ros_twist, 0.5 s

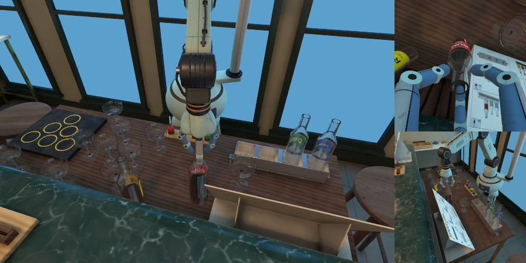R 536 -126 232, 1 0 -100, 65 76 0, 40, tips 0 -28 147, 24 14 147, -25 14 147. Base. Camera 1004 -227 714, -75 16 -64, 21 98 -1

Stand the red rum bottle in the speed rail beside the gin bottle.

twist: {linear: {x: 0.000, y: 0.000, z: 0.000}, angular: {x: 0.00, y: 0.00, z: 0.00}}
gripper: {position: 0.009}
thumb: {thumb_x: 0.000, thumb_y: 0.008, thumb_z: 0.000}
index: {index_x: -0.011, index_y: -0.006, index_z: 0.000}
middle: {middle_x: 0.008, middle_y: -0.005, middle_z: 0.000}
cmd_vel: {linear: {x: 0.000, y: 0.000}, angular: {z: 0.000}}
